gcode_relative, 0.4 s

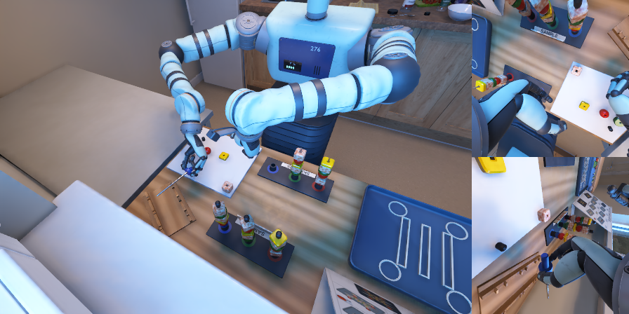R 609 -169 98, 70 -23 -67, 17 97 -16, 11, tips 13 23 104, 12 57 105, 6 36 54. L 510 -37 185, -39 -71 -58, -2 -63 78, 28, tips 13 -11 105, 12 -67 105, 5 -36 62. Base. Camera 857 199 634, -52 -38 -77, -51 86 -8

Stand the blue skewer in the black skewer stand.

T1 G91 G1 X-95.4 Y13.1 Z31.1 A-4.3 B-6.1 C23.5 S0.0
T1 M100 (middle) 0.0 1.0 -0.8
T2 G91 G1 X-6.2 Y-60.8 Z-14.8 A-11.2 B-0.1 C-8.0 S27.7
